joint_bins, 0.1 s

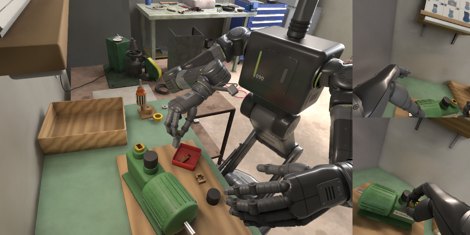R joints 62 17 -58 115 14 -101 75, 507 -9 230, 33 16 -93, 94 -16 30, 9, tips 15 35 124, 24 58 126, 6 58 125, -10 43 56, -22 42 51. L joints 48 29 8 95 65 -84 33, 565 267 349, 20 -79 -58, -97 -11 -20, 96, tips 15 12 123, 21 -106 124, 4 -106 125, -13 -107 122, -28 -104 102. Torso joints 318. Base. Camera 831 371 670, -51 -62 -60, -80 60 6

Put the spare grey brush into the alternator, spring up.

135 129 132 111 144 131 113 0 128 128 128 128 128 128 128 128 128 128 128 128 128 128 128 128 128 128 128 128 128 128 255 128 128 128 128 128 128 128 128 128 128 128 128 128 128 128 128 128 128 128
